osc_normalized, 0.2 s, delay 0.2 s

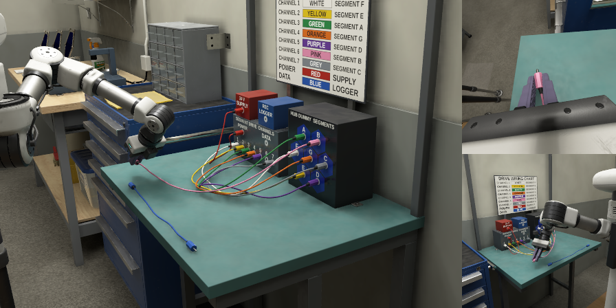R 515 340 58, -37 61 -71, 85 52 0, 14. Base. Camera 569 -1188 563, 15 94 -32, 98 -17 -4

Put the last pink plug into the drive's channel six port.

[0.121, -0.082, 0.052, -0.001, 0.001, -0.224, 1.00, 0.000, 0.000, 0.000]
